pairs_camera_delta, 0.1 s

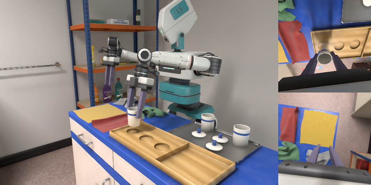R -193 -59 1286, -12 98 13, -60 -18 78, 40. L -24 94 893, -18 98 6, 67 17 -72, 57. Base. Camera 404, -1 -97 -24

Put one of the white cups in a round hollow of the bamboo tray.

R: position x=+0 y=+0 z=+0 | L: position x=-4 y=+9 z=+2 rotation rx=-0.1 ry=+0.0 rz=+0.1 grip=-5 | base forward=+0 left=+0 turn_left=+0.0
